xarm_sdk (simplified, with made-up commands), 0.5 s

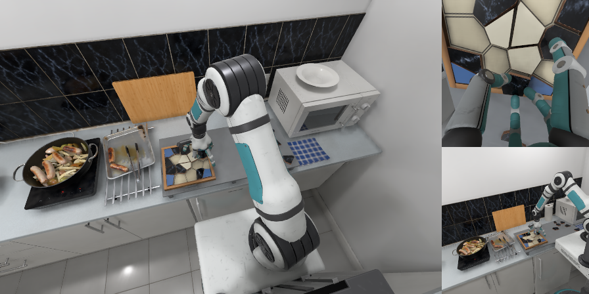R 554 137 111, 0 0 -100, 71 -70 -1, 35, tips 0 -25 147, 89 -29 145, 15 20 147, -16 21 147, -90 -29 145. Base. Camera 14 170 898, 57 -14 -81, -24 -97 0
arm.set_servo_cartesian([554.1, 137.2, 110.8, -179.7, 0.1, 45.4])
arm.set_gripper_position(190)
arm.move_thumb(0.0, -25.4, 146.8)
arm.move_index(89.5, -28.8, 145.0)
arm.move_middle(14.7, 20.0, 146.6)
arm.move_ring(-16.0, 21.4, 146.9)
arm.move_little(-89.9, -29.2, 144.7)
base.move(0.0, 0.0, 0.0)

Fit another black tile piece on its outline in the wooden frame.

arm.set_servo_cartesian([555.8, 137.2, 100.8, -180.0, 0.0, 44.5])
arm.set_gripper_position(112)
arm.move_thumb(0.0, -18.1, 143.7)
arm.move_index(90.1, -29.1, 144.5)
arm.move_middle(11.0, 14.5, 144.0)
arm.move_ring(-11.6, 15.4, 144.0)
arm.move_little(-90.3, -29.3, 144.7)
base.move(0.0, 0.1, 0.0)
